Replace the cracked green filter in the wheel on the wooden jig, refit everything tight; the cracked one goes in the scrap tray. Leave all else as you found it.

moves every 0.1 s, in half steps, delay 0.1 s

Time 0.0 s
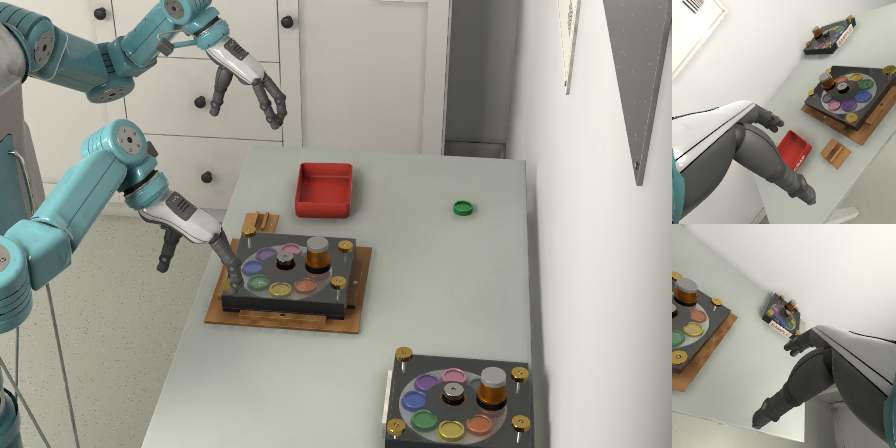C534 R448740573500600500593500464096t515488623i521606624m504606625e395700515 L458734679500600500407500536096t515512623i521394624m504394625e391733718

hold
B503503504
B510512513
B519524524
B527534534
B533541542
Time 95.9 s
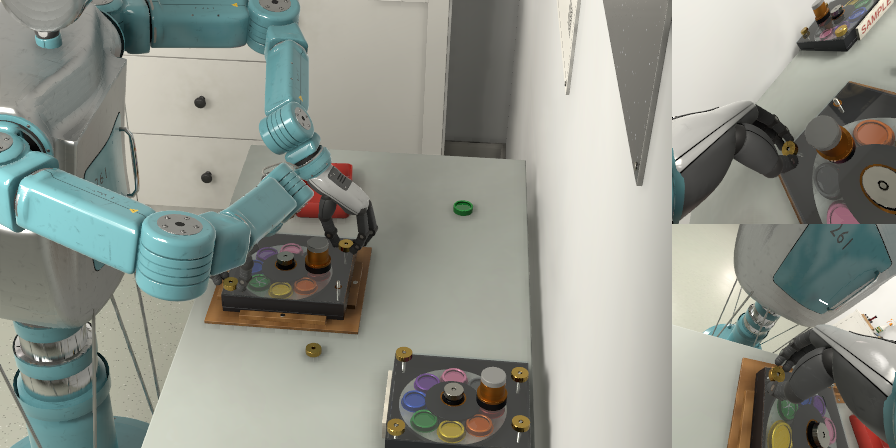C534 R455769608500600499419501558027t515526624i523568625m506568625e446704533 L501770634499600500404499528016t514469623i523437625m506438624e470707710

R502500498500602500500 L502498498502396500500
R500500500500592500500 L502498498502406500500
R500500500502582500500 L502498500502416500500e497506426
R498498500502576500500e472510473 L502498500502422500500e497478430
R498500500502574500500 L502498500502424500500e495466432
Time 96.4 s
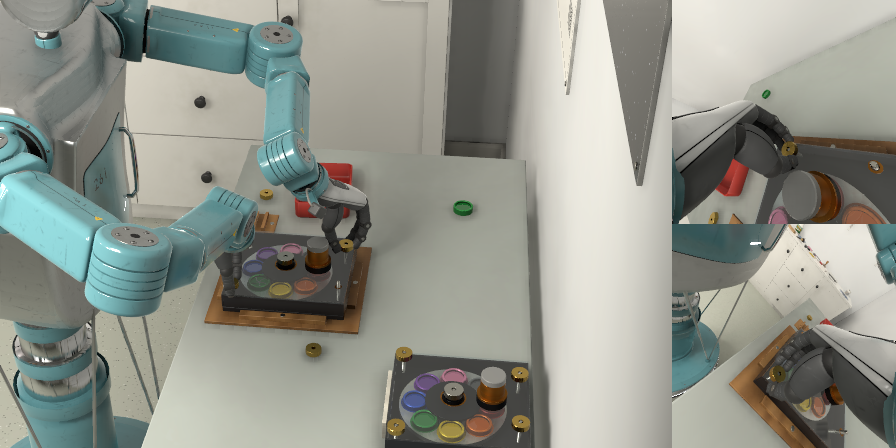C534 R455770607501600499498501600028t515525624i523568625m506569625e435698519 L501770633500600500420499440016t513469623i523437624m506438624e471711688

R500500500500574500500t500501500i500499500 L502498500500424500500e492472437
R504500501500574500500t500502500 L502498502500426502500
R504502501500574500500t501507499i500497500m500498500 L502498502500426502500t504487497i500504499
R504502501502552500500t500503500m500497500 L502500502500448502500t502494499i500502500m500502500
Rt500504500i500495500m500496500 Lt500501500i500499500m500499500
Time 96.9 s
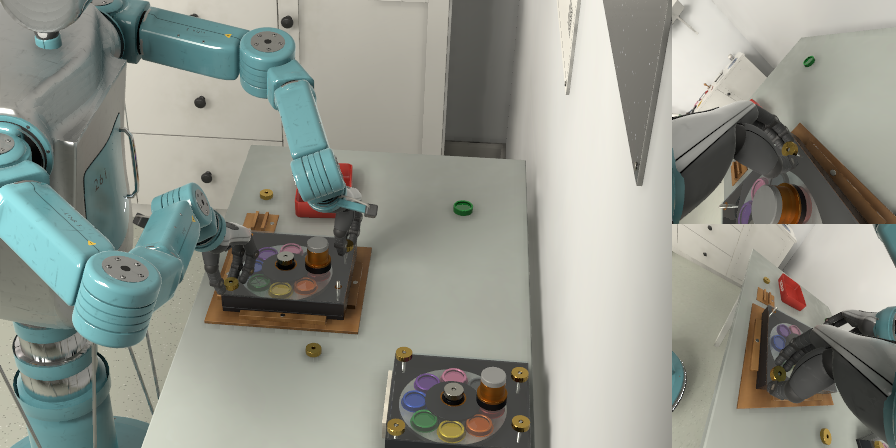C534 R455770607500600499565501576025t515528624i523567625m506568625e432708517 L501770633500600500480500402016t513469624i523437625m506438624e469707673

R502500500500484498500t499498500m500496500 L500498502500514500500
R500502500500452500500t500501500i500499500m501500500 L500498502500546502500t501501500i500498500m500498500e511482527
R500502500500434500500t500507498i500498499m500499499 L500498500500564502500t501501500i500497500m500498500
R500500500500428500500t501513496i499495498m500496498 L500498500500572502500t500501500i500498500m500498500
R500498500500426500500t501515496i499494498m500495498 L498500500500574502500
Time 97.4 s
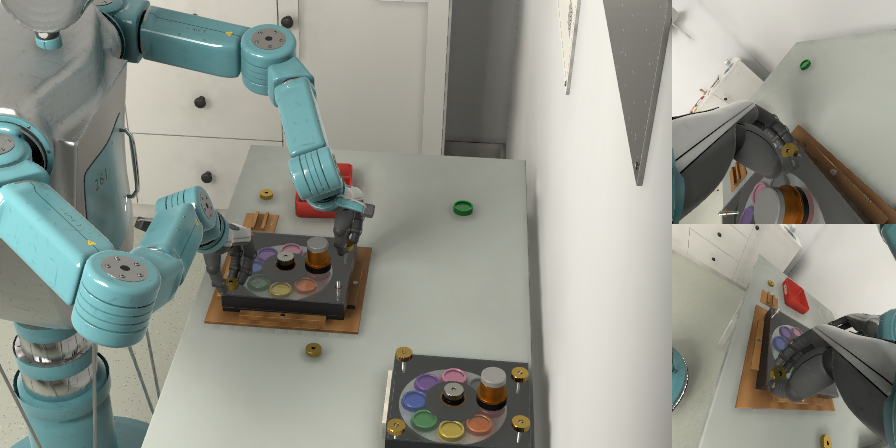C534 R455770607500600500550500587020t516530624i524564625m506565625e431705516 L502769633500600500463500407021t513472624i523435625m506436625e470705676

R502498500500428500500t500513496i499493498m500495498e525452521 L498500502500572500500t500501500m500499500e510474549
R504498499500426500500i499492497m500494498 L500500500500574500500m500498500
R502498502500420500500t500513496 L500500500500580500500
R502498502500408500500 L500500500500588502500
R500498502500396500500 L500500502500600502500t501501500i500499500e498472583
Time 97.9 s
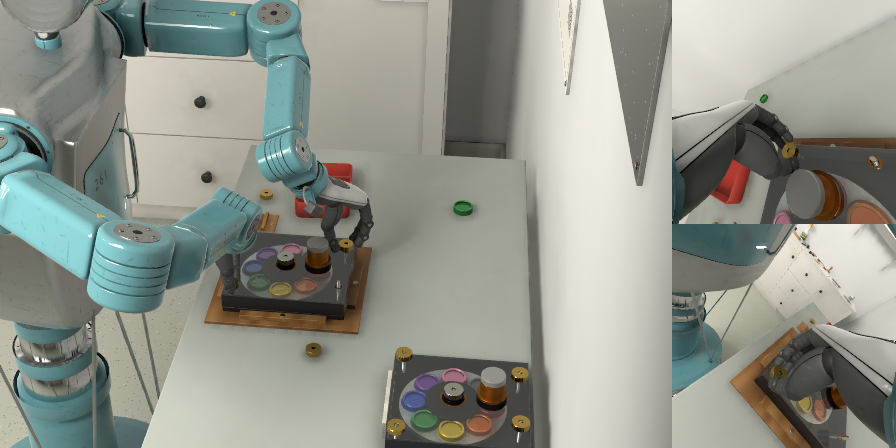C534 R455770607500600499493501600016t517532624i524563625m506563624e437698521 L501769633500600500416500445024t513473624i523434625m506434625e472699690

R500498502500386502500 L500500502500610500500m500499500
R500498502500382502500 L500500502500614500500t501502500i500498500e487478588
R498498502500386500500 L500502502500612500500t501501500
R498496500500396500500e543500583 L500500500498602502500e485476554
R498498500498410500500t498513496i499492498 L500500500498586502500
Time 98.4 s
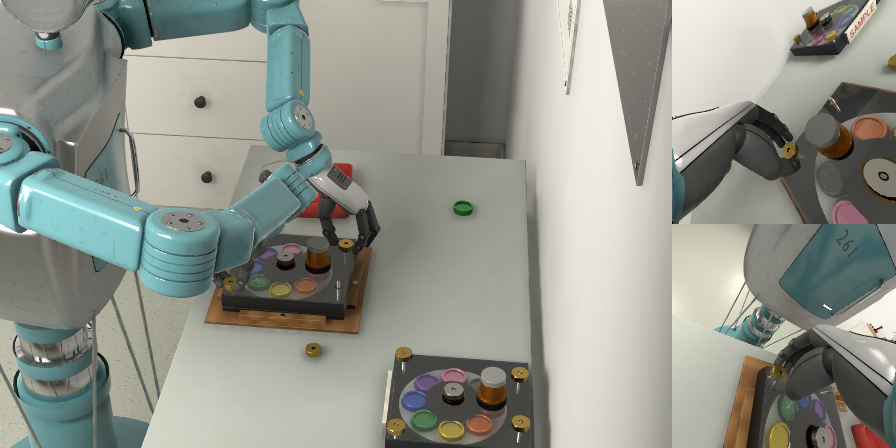C534 R455770607500600501410500543016t517532624i524563625m506563624e449704539 L501770633500600502411500545027t514474624i523432625m506432625e470694711

R498498500498426500500 L502498500498570500500
R498498500498436500500 L502500502500562500500
R498498500498442500500e513492543 L504498499500556500500
R498498500498444498500 L504498498500554500500e501530508
R498498500498446498500 L502498498500554500500i500498500e501574520
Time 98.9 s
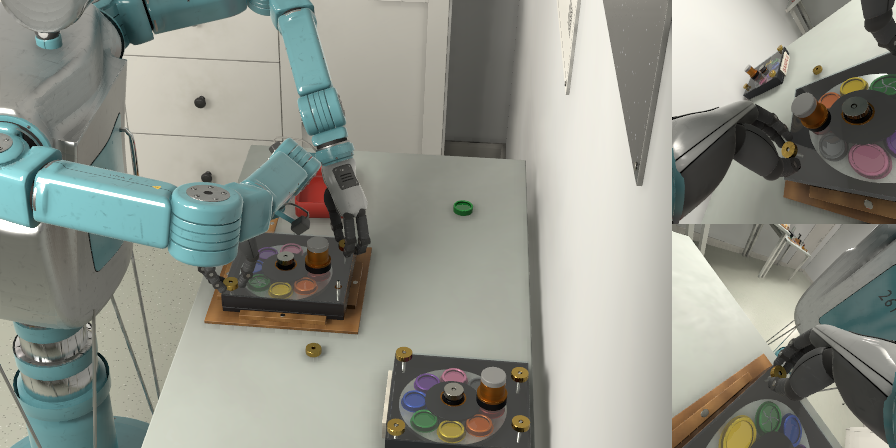C534 R455770608499600501402500479016t516532624i524563625m506563624e455704553 L501770633500600501456499590027t515474624i523432625m506432625e468687714

R498498500498438500500 L498504502500562500500e498594516
R498498498500426500500 L498502502500574500500t501496499i500501500m500502499
R498498498500434500500t499507498i499496499m500497499 L498502502498566500500t500497500i500503500m500504500
R498498498498464500500t500501500i500499500m500499500 L498500498498536500500t500497501i500503501
Rt500499500i500501500m500501500 Lt500498501i500503501m500503501
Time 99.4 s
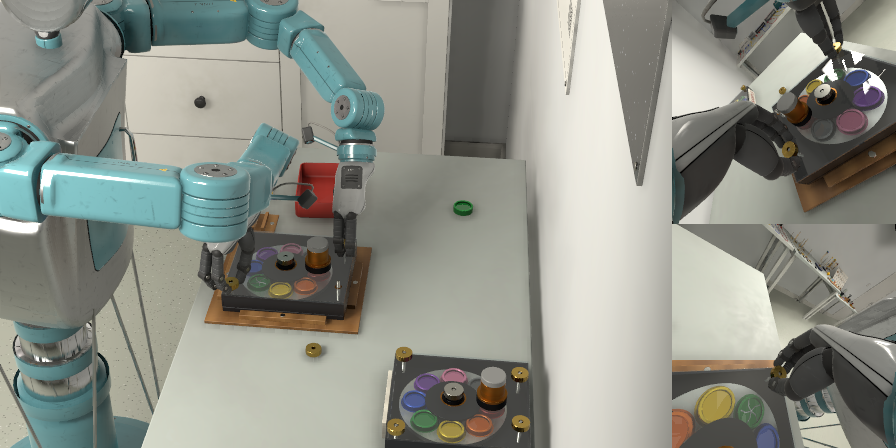C534 R455770608499600501428500430016t516531624i524562625m506563624e457702562 L501770634500600500510500599024t515472624i523432625m506434624e469705715

Rt500499500i500502500m500502500 L500500500t500502500i500504500m500503500
R500500500t500499500i500503500m500503500 Lt500498500i500501500m501500500
Rt500499500i500503500m500503500 Lt501493498i500502499m500502499
Rt500499499 Lt501488497i500504499m500504498
R500500500500504498500 L500500500500496500500t501493498i500502499m500502499
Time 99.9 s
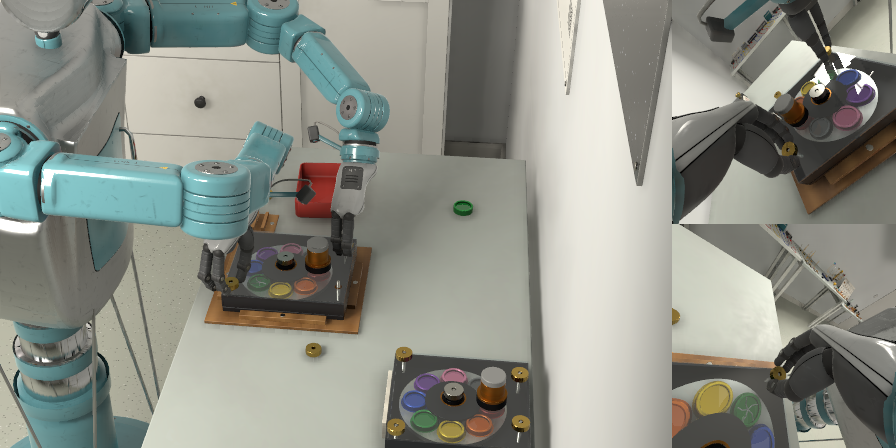C534 R455770608499600500431499427023t517528624i524566625m506566625e457702563 L501770633500600500514500599019t515470624i523436625m506437625e469706714

R500498500500530498500t499499500i500501500 L500500498500470500500t501493498i500502499m500503499
R500498498500562500500t499498500m500501500e494504469 L502500498502438500500t501491498i499503499m500504499
R500498498502574502500t499498501m500501501 L500498498500426498500t501490498e497436521
R500498498500570500500i500501500 L500498500498430498500t501488497i499504499m499505498
R500500500500566500500 L500500500498434500500t501486496i499505499m499506498e499472504
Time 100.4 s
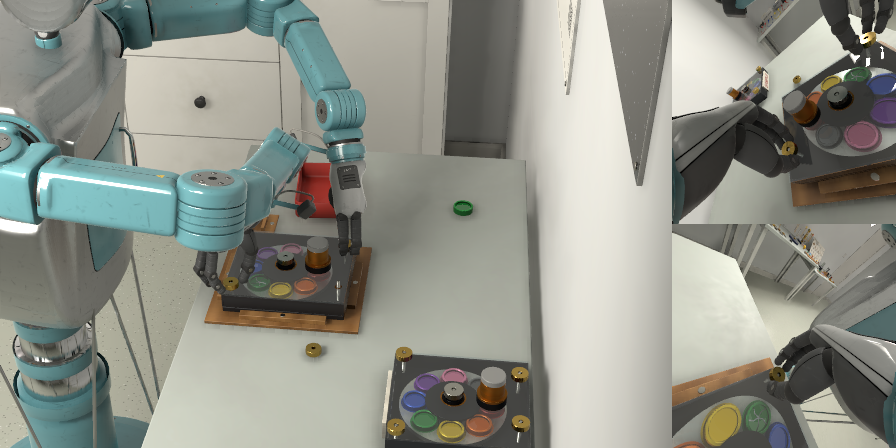C534 R455769607500600500408500461027t516526624i524567625m506568625e456703558 L501770634501600501474499596017t515469624i523437625m507437625e468699718

R502500502500566500500m500501500 L500500498500434502500t501486496
R502500500500566500500e484502452 L500500498500430502500
R500500498500574500500 L502500498500424500500m500507497
R500500498502584500500e471500431 L502498500498414498500
R500502500502598500500 L502498500498400498500
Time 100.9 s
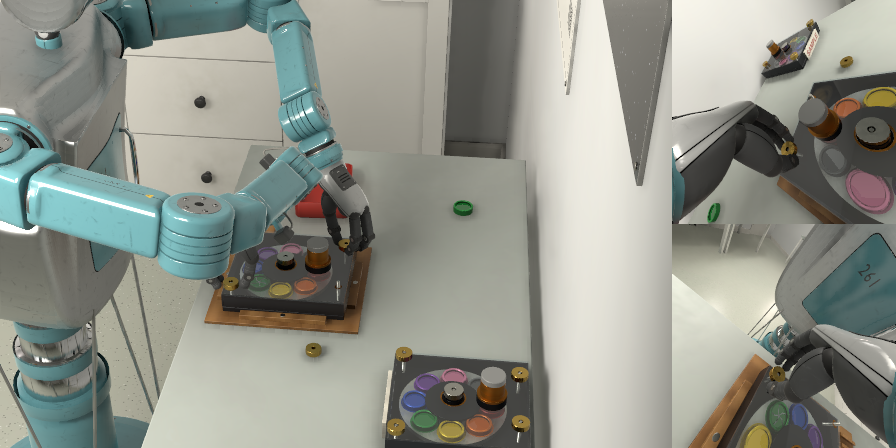C534 R455769608500600500403500524028t515525625i524568625m506569625e453704546 L501770633500600501422499562017t515469624i523437625m506437625e469697717

R500500500500608500500e451492415 L504500498500388500500e517524427
R500500498500614500500 L504498499500384500500
R500500498500614500500e444478424 L502498500500384498500
R500500500502604500500 L502500500502394498500
R500500500502592500500 L502498502502406500500e498518418
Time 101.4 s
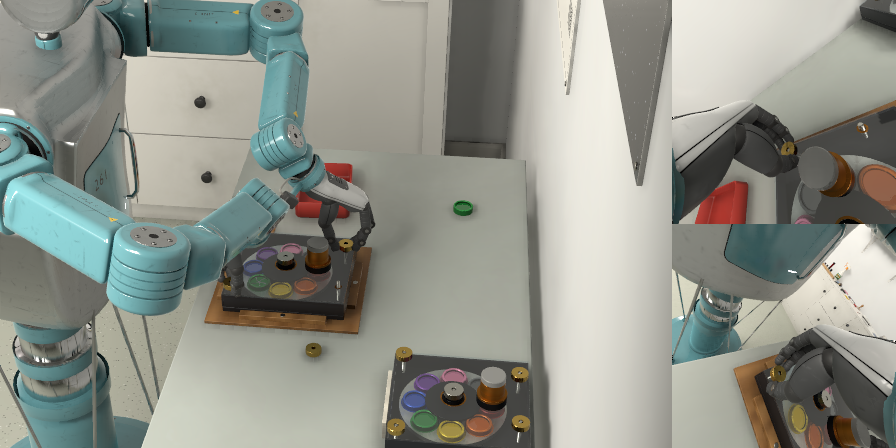C534 R455770607500600499466501594028t515525625i524568625m506569625e440702525 L501770633500600500405500469017t514469624i523438625m506438625e472704699

R498498500502582500500 L502498502500416500500
R498498502500576500500e475504477 L502500502500422500500e494504436
R498500502500574502500 L502500502500426502500e494490438
R500502500500574500500t500502500m500499500 L500500502502426502500e492482438
R502500502502574500500t500503499 L500498502502426500500
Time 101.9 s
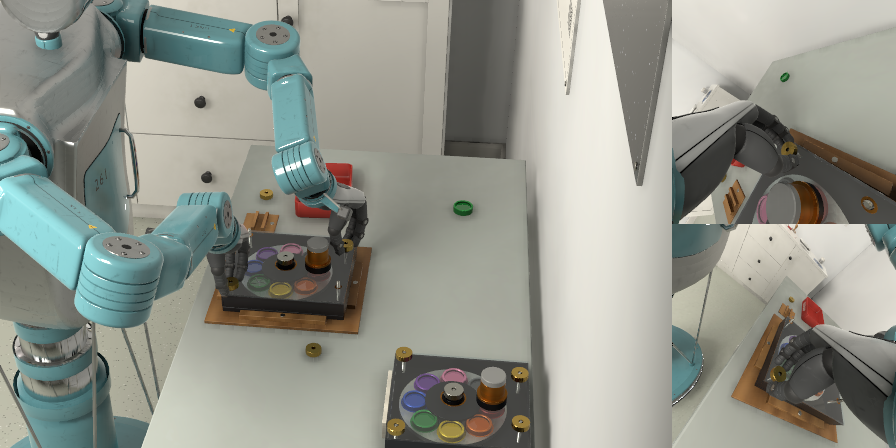C534 R455770607500600499529501596028t515525625i524568625m506569625e433700517 L501770633499600500444499417017t514469624i523438625m506438625e471707681

R504502501502574498500t500507499i499498500m500497499 L500498502500428500500m500506498
R504502501502556498500t500503500m500497500 L500500502500448500500t501493498i500502499m500503499
Rt500503500i500496500m500495500 Lt500501500i500499500m500500499
R500498502500488500500t500498500i500496500 L500498502500514500500m500499500
R500500500498454500500i500496500m500497500 L500498500500544500500t500501500i500498500m500498500
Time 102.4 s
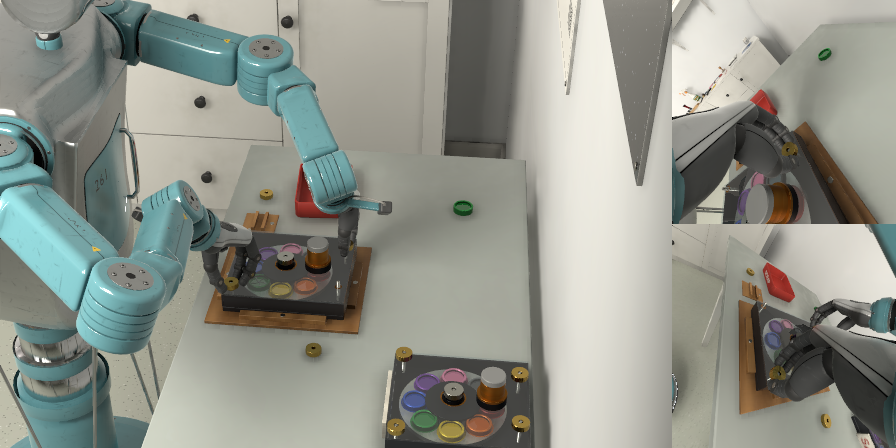C534 R455770607500600500571499570020t515529624i524565625m506564625e432710518 L501770633499600500489500401019t514471624i523437625m506437625e468708671

R500500500498434500500t500505499i499500500m500499499 L500498500500564500500t500501500i500498500m500497500e513472541
R498500500500428502500t501510498i499498499m500498499 L500498500500572500500t500502500i500497500m500497500
R498500500502428502500t501512497i499497498m500496498 L500500502500574500500
R500498500502428500500t501511497i500495499m500495498 L500500500500574500500t500502500e510472549
R500498500500426500500t501513496i500494498m500493497e521496520 L500500500498574502500i500499500m500499500
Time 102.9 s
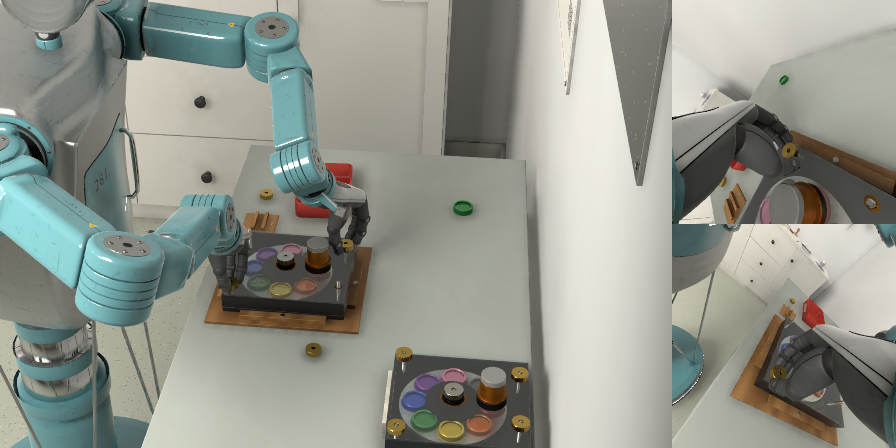C534 R455770607500600500521500598017t516531624i523564625m506563625e433699517 L502769633500600501436500423025t514473624i523434625m506434625e471703681

R500498502500420500500 L498500500498578502500i500499501e506484564
R498500502500410500500t500513496i499493498 L500500500500588500500t501501500m500499501
R498498502500398500500 L500500500500600500500i501499500
R498498500500388500500 L500500500500608500500m500499500e493476590
R498498500500382500500 L500500502500614502500
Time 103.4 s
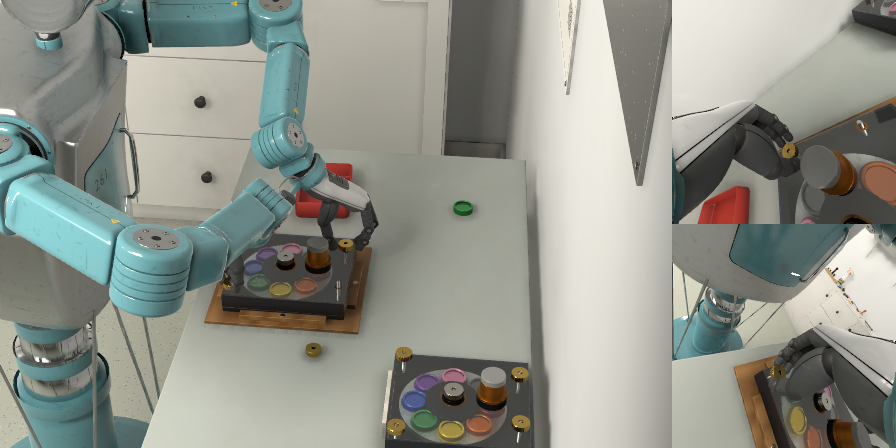C534 R455770607500600500444500583016t516532624i524563625m506562624e441703526 L501769633500600501400500493028t515475624i524432625m506432626e472698698

R498498500500386500500 L500498500500612502500e484478581
R498498500500396500500 L500500500498602500500
R498498498500410500500e533494572 L500500500498590500500e488472534
R498498498498426500500 L500500502498574502500
R498498498498436498500e519482552 L502498500498564502500
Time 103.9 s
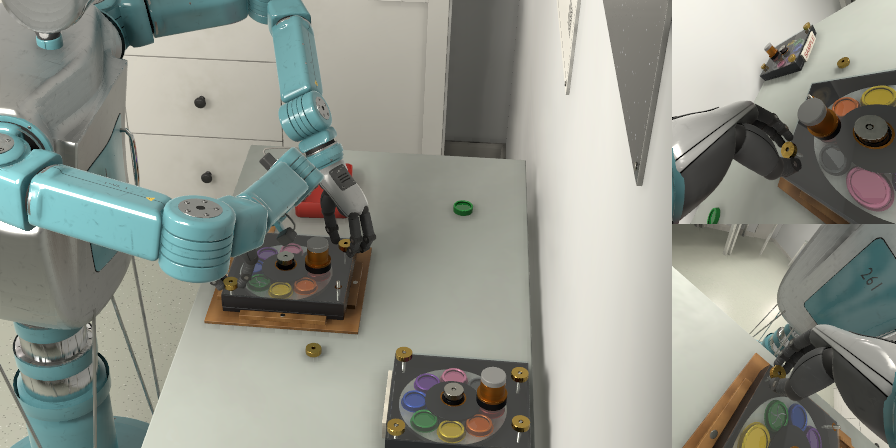C534 R455770608499600501400499506016t515532624i524563625m506562624e453706546 L501770633500600501434499575028t515475624i524432625m506432625e469692715

R498498498498440498500 L502498500500558500500e500494498
R500498498500442498500 L504496498500556498500e500534512
R500498498500444500500 L500502500500556500500t500499500e500572518
R500500498500438498500 L500502500500564500500t500498500e499592510
R500500498498426498500t501512497i499496499m500495499e509484539 L498504500500576500500t500493499i499502500m500503500
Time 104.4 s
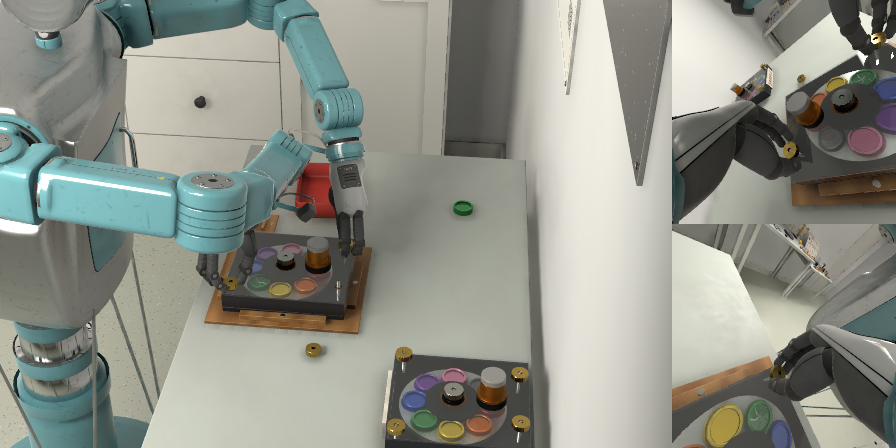C534 R455770608499600501411500454016t515531624i524563625m506562624e456703557 L502769633500600501480499598028t515474624i524432625m506432625e468695717

R500498498498436498500t500506498i499498499m500497499 L498502500498564500500t500495500i500504500m500504500
Rt500501500i500499500m500500499 L498500498498534500500t500496500i500504500m500504500
R500500498500512500500t500499500i500501500m500501500 L500500498500490498500t500502500i500504500m500504500
R500498498500552500500t500499500i500502500m500501500 L502500500502448498500t500498499i499500500m500501500
R500498498500574500500t500498500m500502500e491506461 L502500500502428500500t501491498i499502499m500502499e497444523
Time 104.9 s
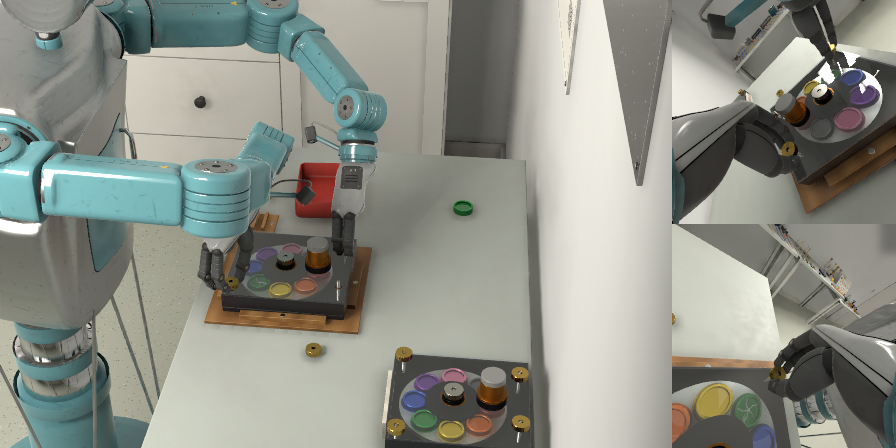C534 R455770608500600500425500433019t515529624i524564625m506563625e457701563 L502770633501600500505500600020t515472624i524437625m506436625e469706715

R500498498500574500500t500498500i500503500m500503500 L500498500500428500500t501486496i499504498m500505497e498444512
R500500500500568500500i500501500 L498498500498432500500t501486496i499506498e497468508
R500500500502566500500 L498498498498432500500i499508498m500505498
R502500500502568500500t501499500 L500498498500430500500t502487496
R500500498500574500500i500501500m500501500 L500498498500426500500
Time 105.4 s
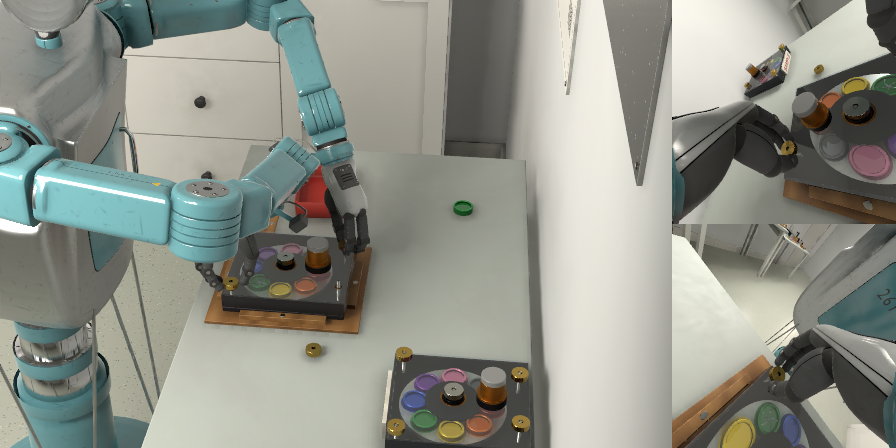C534 R455769608500600500400500492024t515527624i524566625m506566625e455703552 L501770634500600501445499584016t514468623i524436625m507437624e468697719

R500500500500580500500e474500437 L502498498498418498500t503487496i499507498
R500500500500592500500t500499500i500502500m500501500 L502498498500404498500t504487496
R500500500500606500500m500501500e455492417 L502498498500390500500e518524431
R500500498502614500500 L502498498500384500500
R500500498502616500500e444480420 L502498498500384498500e512524404
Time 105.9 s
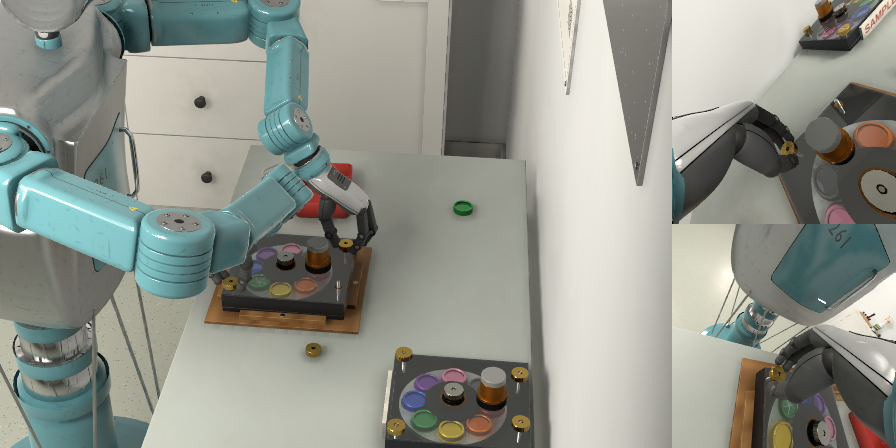C534 R455769608500600499427501568027t515526624i524568625m507568625e447703535 L501770633499600500401499516016t514468624i524437625m507438624e470702710

R500500500502606500500 L502498500502392498500
R500500500500594500500 L502498500502404500500
R500500500500582500500 L502498500500414500500e495520428
R498498500502574502500e475488477 L502498500500422500500e494502434
R496500502502570502500e472534473 L502498500502428502500e494486436
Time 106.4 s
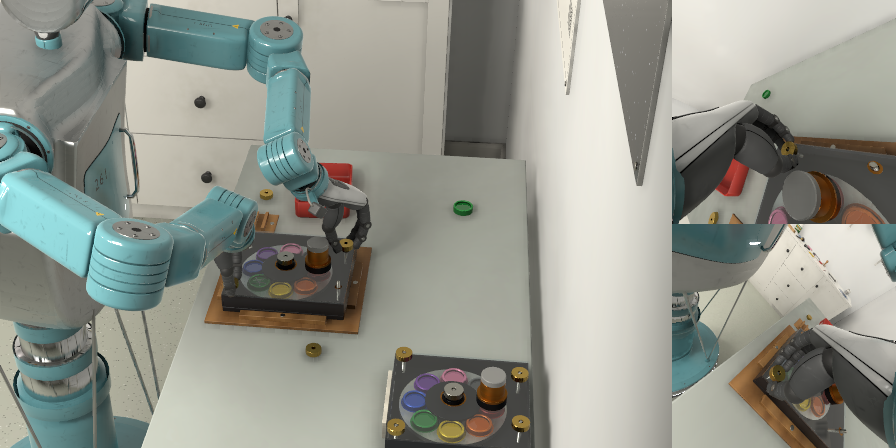C534 R455769607501600499505501600027t515526624i524568625m507568625e436696520 L501770633500600499424500435016t514468624i524437625m507438624e471709689

R498502500500572500500e473562477 L502498502502428502500e494480438
R504500499500574500500t500502500i500498500m500498500 L502498502500426500500e491488443
R504500499500574498500t500503500i500500501m500499500 L502498502500424500500t505486496
R504502501502566498500t500507499i500498500m500497500 L500498502500432502500t504490498i499504499m500503499
R502502502502540498500t500504500i500496500m500496500 L500498502500460502500t501497500i500501500m500501500
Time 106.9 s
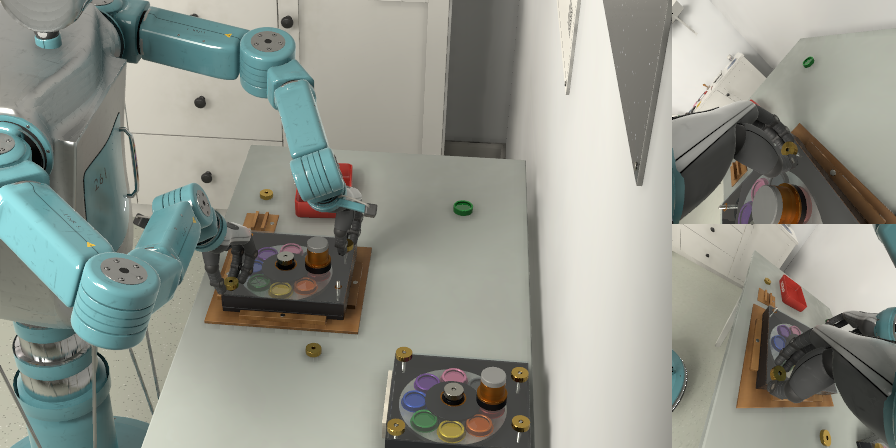C534 R455770607500600499563501577024t515528624i524568625m506567625e431707517 L501770633500600499479499402016t514469624i524437625m507438624e469707674

Rt500503500i500495500m500496500 Lt500501500i500499500m500499500
Rt500499500i500501500m500501500 Li500499500m500499500
Rt500505498i500499499m500499499 Lt500501500i500498500m500498500
Rt501512496i499496498m500496498 Lt500502500i500497500m500497500
Rt501515496i499494499m500494498 Li500498500
Rt501513496i499495499
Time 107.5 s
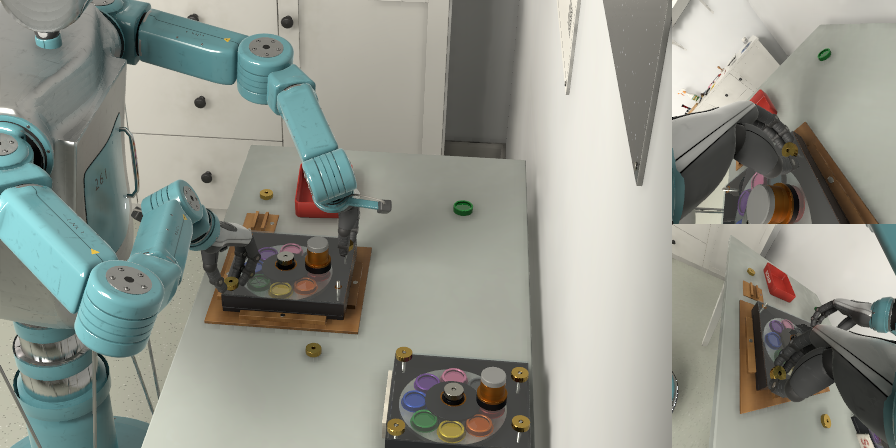C534 R455770607501600500572500570018t515531624i524564625m507564624e432711518 L501769633500600500490499400022t513472624i524435625m507435625e468708671

R502498500500482500500t501513496m499494498 L500500500500518500500t501501500i500499500m500499500
R502500500500456502500 L500498500500544500500t502501500m500499500
R500500502500436502500 L500498500500564500500t501502500i500498500m500498500e515478536
R500498502500428500500i499495498 L500500500500572500500
R500498500500426500500 L500500500500574500500m500499501
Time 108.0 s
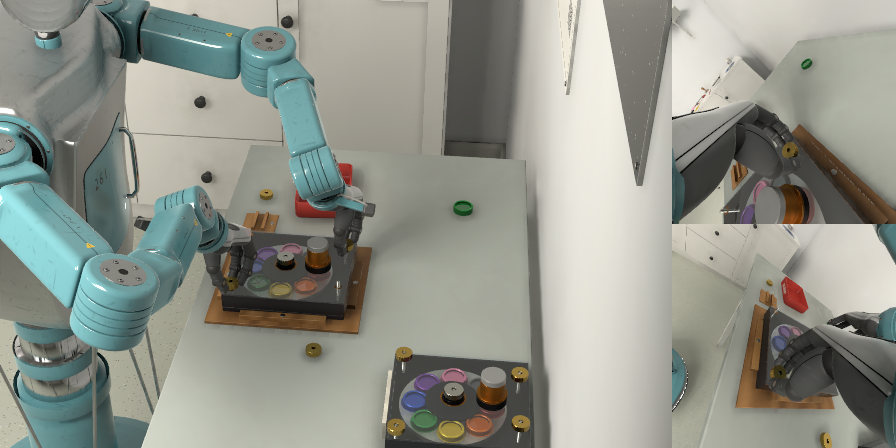C534 R455770607500600500551500586016t516532623i523563625m506563624e431706516 L501769633500600500464500407026t515474624i524433625m507433625e470706676

R502498500500426500500 L500500502500574500500t501500500
R502500500500422500500 L500500500500576500500e507474556
R502500502500418500500 L500500500500580500500
R500498502500410500500 L500500500500588502500
R500498502500396500500 L500500502500600502500e499474585
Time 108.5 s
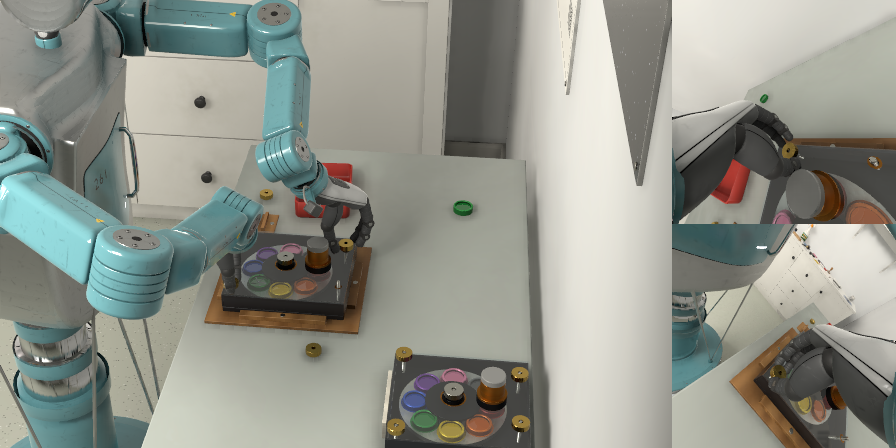C534 R455770607500600500485501599016t516532623i523563624m506563624e437700521 L501769633500600500413500452028t515474624i524432625m507432626e472700690

R498498502500386500500 L500500502500610500500
R498498502500382502500t498512497e557514584 L500500500500616500500e487476590
R498498502500386502500 L500500500500612500500
R498498500498396500500e545498585 L500498502498602502500
R498498500498412500500 L500500502498586502500e490470530
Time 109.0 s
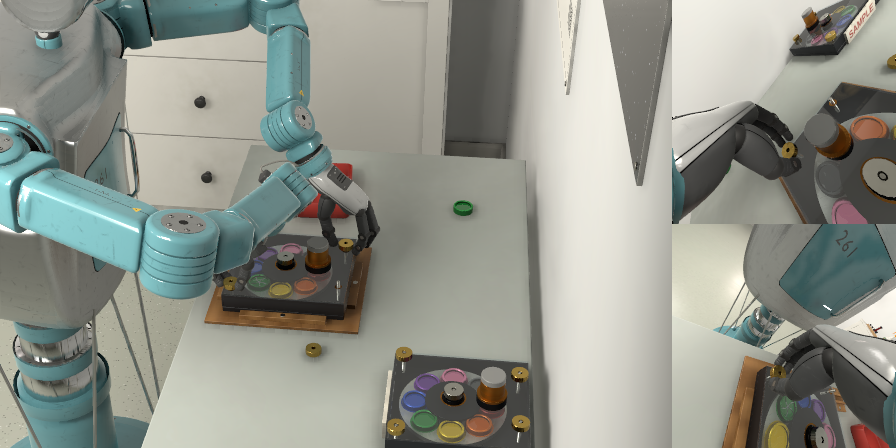C534 R455770608500600501410499543016t516532624i523563624m506563624e449705539 L501770633500600501411500545028t515474624i524432625m507432626e470694711

R498498500498426500500 L502498502498570500500
R498500500498436500500 L502498500500562500500
R498500500498442498500 L504498499500556500500e500494498
R498500500500444498500 L504498499500554500500e501536510
R498498498498446500500 L500500500500554500500m500501500e499570522
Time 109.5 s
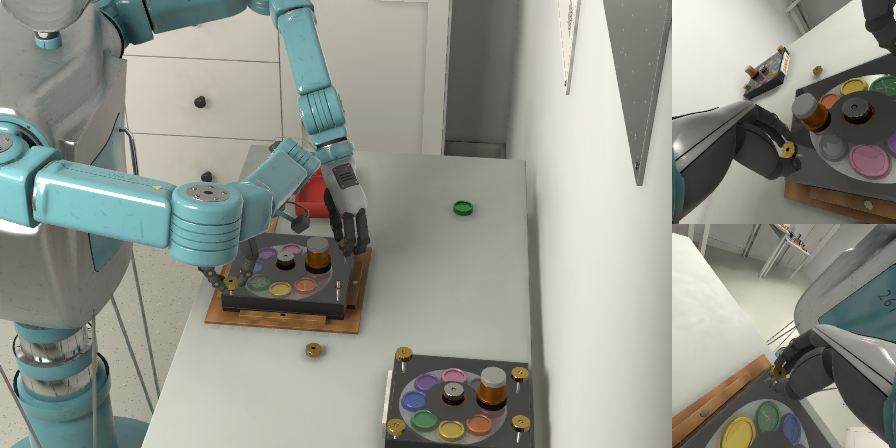C534 R455770608500600501402500479016t516532624i523563624m506563624e455704554 L501769633500600501456499590028t515474624i524432625m507432626e468688715

R498500498498438500500 L500502500500562500500t500499500e500590512
R498500498498426500500e509488541 L500504500500574500500t500494499i499502500m500503499
R498500498498432498500t499507498i500497500m500497499 L498502500498566500500t500496500i500503500m500505500
Rt500501500i500499500m500499500 L498500498498536500500t500496500i500504500m500505500
R500498498500506500500t500499500i500501500m500501500 L498500500500496500500t500497500i500504500
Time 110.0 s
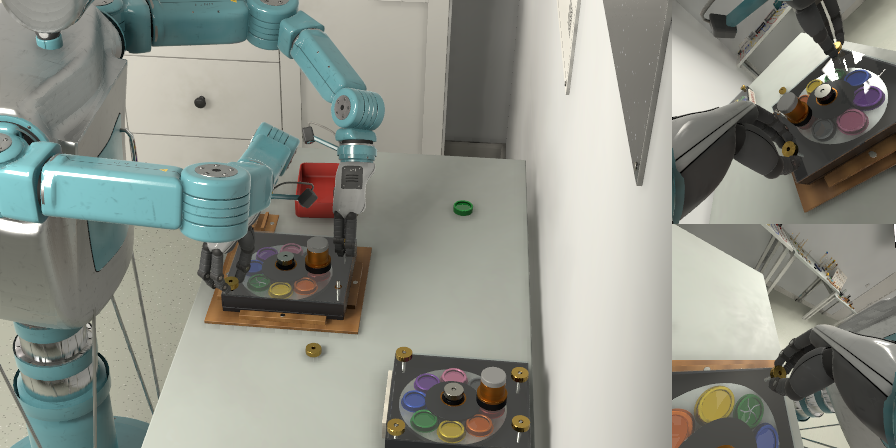C534 R455770608499600500428500430016t515532624i523563625m506563624e457702563 L502770633500600500510500600022t515471624i524433625m507435625e469705715

R500498498500546500500t500499500i500502500m500502500 L500500500502452500500t500501500i500499500m500501500
R500498500500570500500t500499500i500503500m500502500e494508465 L500500500502428498500t500496499i500501500m500502499
R500498500500574500500t500498500i500503500m500503500 L500498500500426498500t501491498i499503499m499505498
R500498498500570500500i500501500m500502500 L498498500498432500500t502485496i499506498m499507497e497464508
R500500498500566500500i500499500 L498498498498434502500
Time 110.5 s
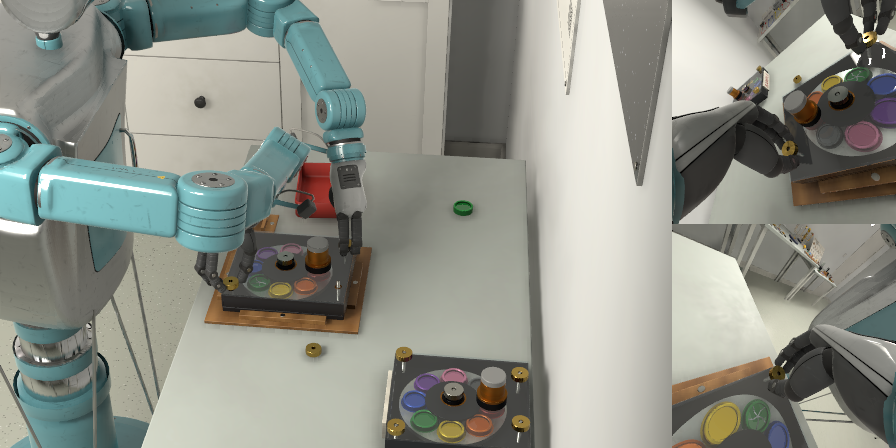C534 R455769608500600500408500461022t515529624i524566625m506565625e456703557 L502770634501600501473499596018t514469624i524436625m506437625e468698718

R500500500500566500500i500498500 L498498498498432500500t502486496i499507498m500508497
R500502500500572500500t500498500i500499500e481502448 L499498496500426500500
R500500498500580500500i500501500m500501500 L499498496500418500500
R500500498500592500500i500502500 L500496498500406498500
R500500498500604500500m501501500e455498417 L502496498500392498500
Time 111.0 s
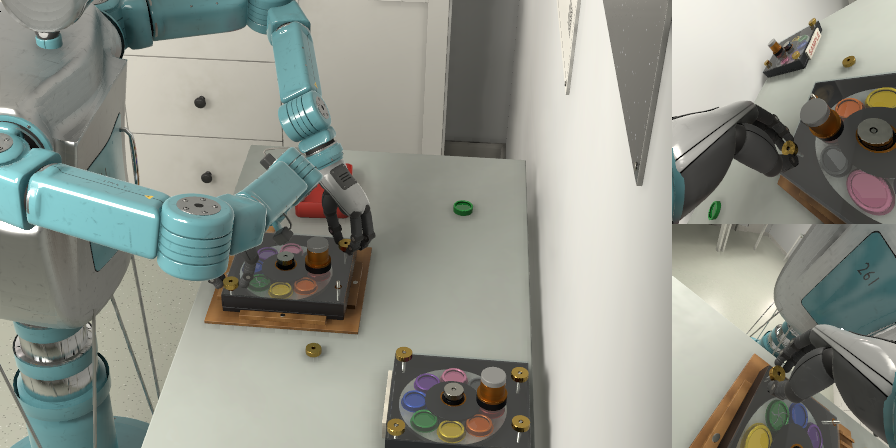C534 R455769608500600500403500525025t515527624i524566625m506567625e452704543 L501770634499600501421499561016t514468624i523437625m506439625e469698717

R500500498500612500500 L502496498500384500500e517522413
R500500500502616500500i500501501 L502496498500382500500t503487496i499505499m500506498
R500500500502608500500e447476434 L502496498500388498500t503487496m500505498
R500500500502596500500t500499500 L502498498502400498500t502488496i500504499
R500500500500586500500 L502498498502412500500t502489497i500503499m500504498e496518422
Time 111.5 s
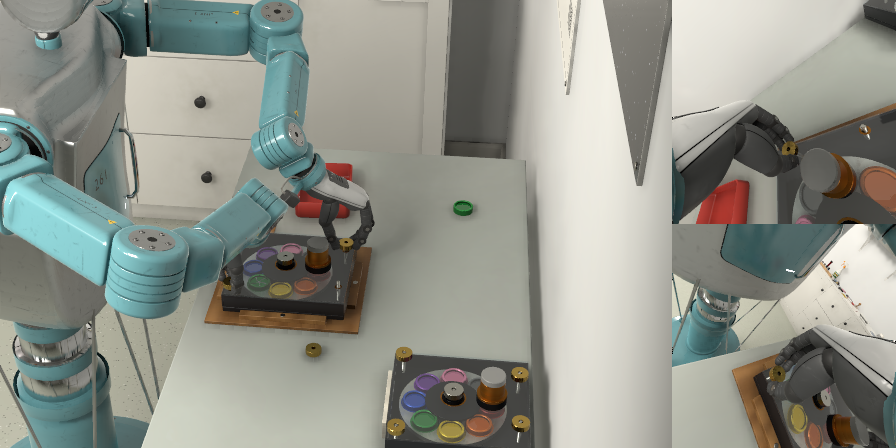C534 R455769607500600499467501594027t515526624i524568626m507568625e439702523 L501769633499600499405499468016t514469624i523437625m506439625e472705697

R498500500500578502500e472494473 L500500500502420502500e495502430
R498498500502574502500 L500498500502424502500e494488434
R500500500502574500500e478542483 L500498500502426500500t503487496i499504499e492482437
R500502500500574500500t500501500i500499500m500501501 L502498500500426500500e489490443
R502502502500574498500t501505499i500496499m500499500 L502498500500426500500m500505498
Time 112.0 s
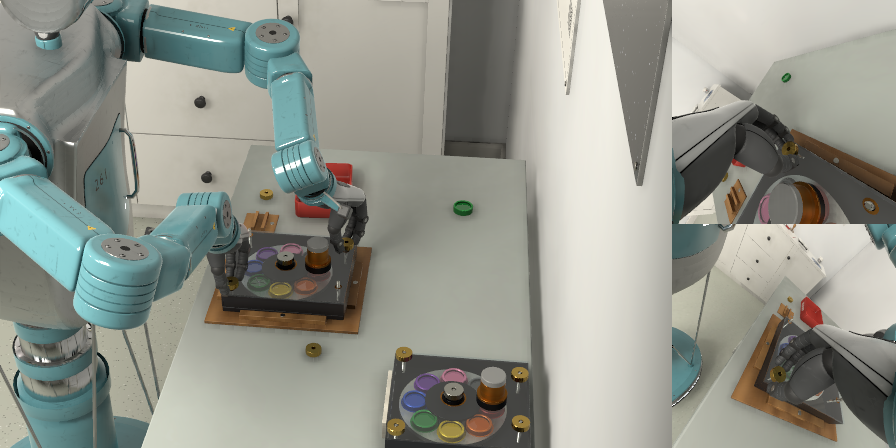C534 R455769607500600500536500593028t515525624i524568626m507568625e432702517 L501769633500600500450500414016t514469624i523437625m506439625e471706679

R504500501500566498500t500503500i500496500m500497500 L500498500500434502500t502486496i500505498m500506498
R504500501502538498500t500504500i500495500m500495500 L500500502500460502500
Rm500495500
Rt500501500i500499500m500500499 Lt503486496
Rt501506499i500497499m500499499 Li499505499
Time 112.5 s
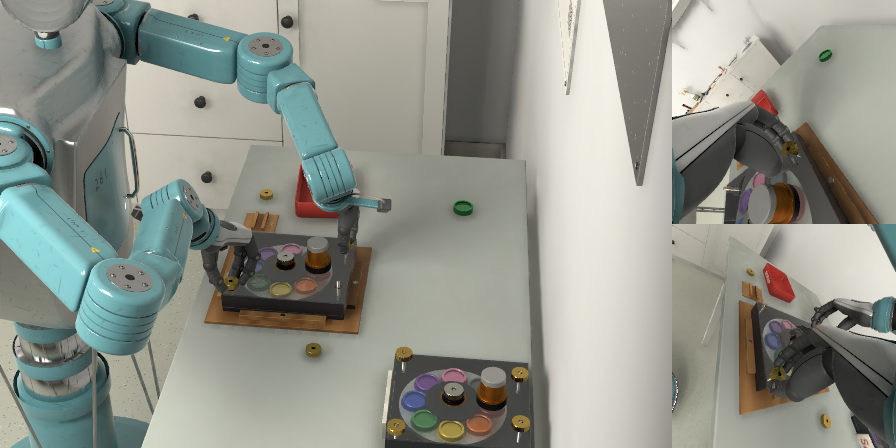C534 R455769608501600500572499569019t515529624i524563626m507564625e432711518 L501769633500600500491500400016t514468624i524437624m507439625e468708671

Rt501511497i499495498m500497498
Rt501509497i499496498
Rt500505498i500498499m500499499
Rt501506498i500497499m500498499
R502500500t501508498 Lt503487497
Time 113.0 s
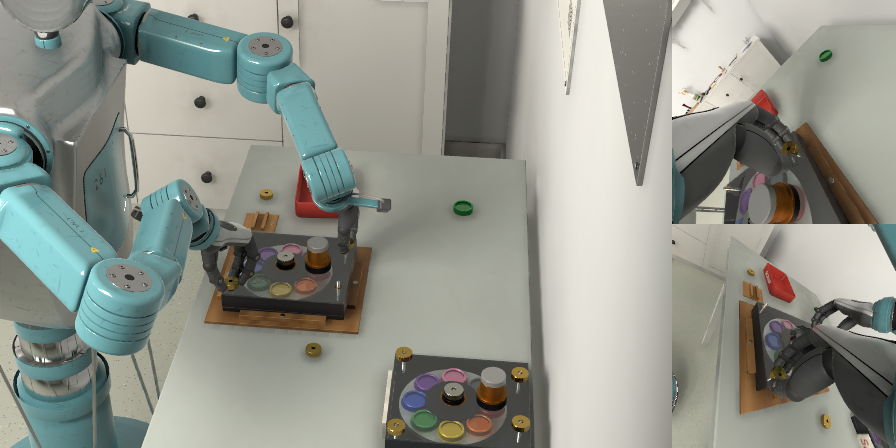C534 R455770608501600500572500570017t515531624i523562625m507564624e432711518 L501769633500600500491500400016t514468624i524437625m507439625e468708671

Ri499496499
R502500500500492500500t501509498m499497499 Lt503488497m499505498
R500500500500466502500 L502496502t503489497i499504499
R500500500498442502500i499495499 L502492502t503491497i499503499m500504499
R500500500500430500500t500509498m500496500 L500486502m500503499
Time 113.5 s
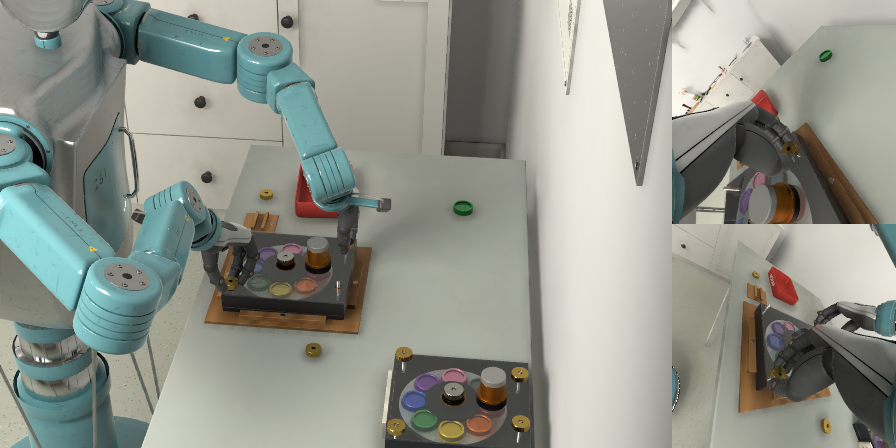C534 R455770607500600500564500576017t516531624i524562625m506563624e431709517 L501769633500600500491500400016t515469624i524437625m506439625e468707671

R500500500500428500500m500496499 L501482504500502502500t502492497
R502498500500428500500t500511497i499494498m500495499 L501480508500516502500t500491498i499505499
R502498500500426500500t500513496i499493498m500495498 L506482515500530502500t500488496i499507498m500505498e512466533
R502500500500420500500e523514523 L512484529500548502500t500487496i499508498m500506498e517452554
R502498500500412500500t499514496i499492498m500494498 L517486542500564502500t500486496e516454577
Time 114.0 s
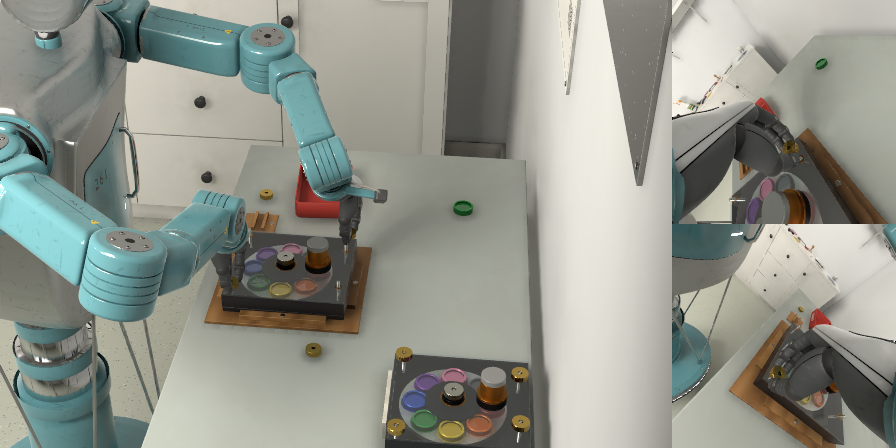C534 R455769607500600500506500600016t516531624i524562625m506563625e435698519 L502764635500600500480500402016t516468624i523436625m506439625e470703675

R500498502500400500500 L521492554500572502500t500487496e512462597
R500498502500390500500 L526500561500574500500e506470608
R500498502500382500500 L526508565500574500500t500488497e498478611
R498498500498382500500t499511497i499493498 L526514565500574502500e490492612
R498498500498392500500t499510497m500495498 L526522563500572502500t500490497i499506498m500505498
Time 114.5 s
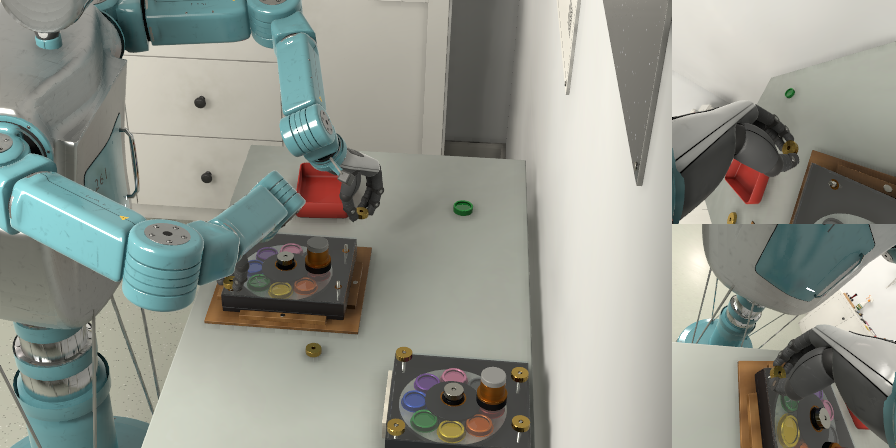C534 R455769607501600501426500567015t515532624i524562626m506563625e445704532 L508763649500600500426500433015t516468624i524436625m506439625e472694699

R500500500498404500500t499509497i499494498 L524528559500572500500t500491497m500504498
R500500500498412500500t500508497i499495498m500496498e531494573 L520532548500574500500t500492498i499504499
R498500500498416500500t500508498 L515534538500572500500t500492498m500503499
R500498500498418500500t501509498e520486562 L511532527498558500500t500491498i499505499m500504499
R500500500498416498500t501513497i498494499m500494498 L506526515498542500500
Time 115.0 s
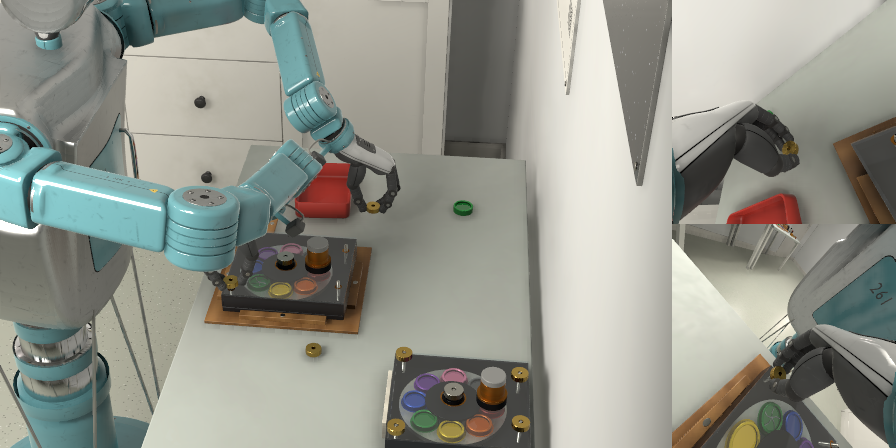C534 R455769608500600501401500488016t514531624i524561625m506563625e455704551 L513770663500600501400500492016t515469624i523436625m506439625e465696725

R500500500498412498500t501514496i498493498m500494498 L503514506500524500500
R498500498498414500500e510488545 Lt500492498i500504499m500503499
R500498498498444500500t501511497i499493498 Lt500493498i500503499
Rt501509497i499494498m500495498 Lt499494498m500502499
Ri499495498 Lt499495499
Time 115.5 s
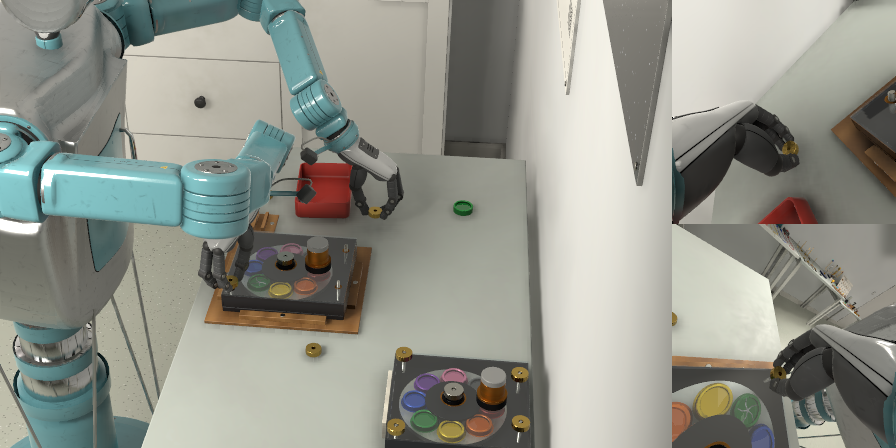C534 R455769608499600500431500427015t514532624i524561625m506563625e457701563 L514774665500600501401500513016t515469624i524436625m506439626e463697730

R500500500t502508498m500496499 Lt500496499
Rt502509498 Lt500494498
Rt502511497i498495498m500495498 Lm500503499
Rt502512497 Lt501493498
Lt501491498i499505499m500505498
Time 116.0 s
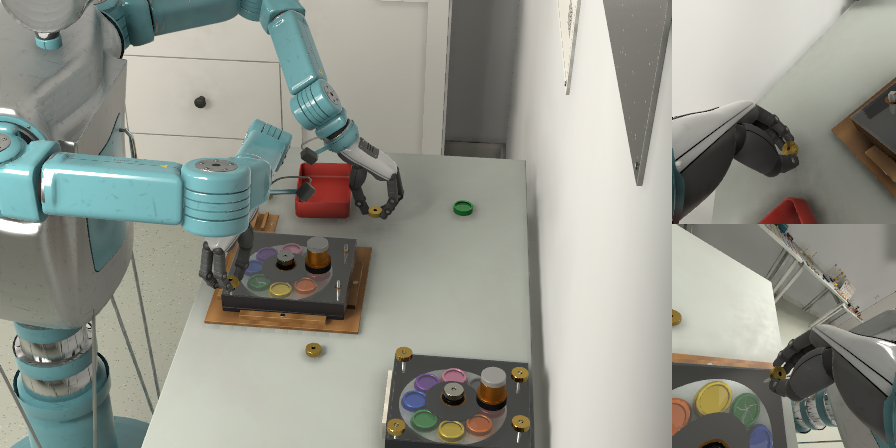C534 R455769607500600500432499426016t514531624i524561625m506563625e457701563 L514774665500600501401500512017t514469624i524436625m506438626e463697730

Ri499494499 Lt501489497
R500498500t502513496i499493498m500494497 Lm500506498
R500494500t501512496 Li499506498
R500488500t501511497m500495498 Lt501490497m500505498
R500484500i499494498 Lt501491498i499505499
